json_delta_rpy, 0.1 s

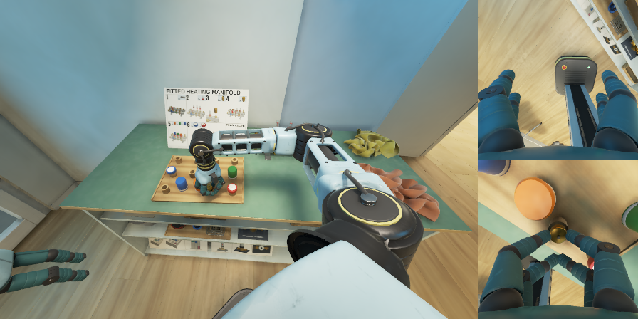R 456 -213 50, 0 0 -100, -7 -100 0, 16, tips 19 -16 130, 19 17 131, -19 5 126, -19 -6 126. L 369 184 208, 0 0 -100, 0 -100 0, 112, tips 19 66 131, 19 -66 131, -19 -66 131, -19 66 131. Base. Head -41 44. Camera 115 -55 554, 54 -48 -69, -66 -75 0

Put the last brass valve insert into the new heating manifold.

{"right": {"position": {"x": 0.2, "y": -1.1, "z": 9.6}, "grip": 0.01, "index": {"index_x": 0.0, "index_y": 1.0, "index_z": 0.0}, "middle": {"middle_x": 0.0, "middle_y": 1.1, "middle_z": 0.0}}}
